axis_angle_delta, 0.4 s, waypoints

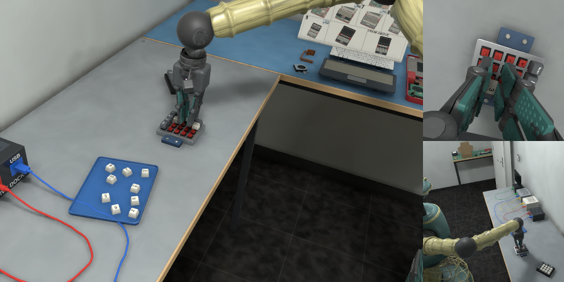R 787 -203 65, 0 0 -100, 99 13 0, 14. Camera 339 600 670, 34 -73 -60, -87 -48 10

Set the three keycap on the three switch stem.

position: 0.0 0.0 -1.5; rotation: 0.05 0.03 -1.00 0.5; gripper: 0.9
